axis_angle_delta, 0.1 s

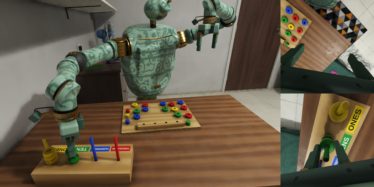R 526 -614 101, 1 -12 -99, -100 1 -1, 35. L 382 167 326, 0 0 -100, 0 100 0, 110. Camera 996 -588 477, -81 42 -42, 48 87 -5

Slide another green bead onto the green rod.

right position: 0.0 0.0 -1.7; rotation: 0.05 -0.98 0.20 0.2; gripper: 0.0
left position: 0.0 0.0 0.0; rotation: -0.15 -0.22 0.96 0.1
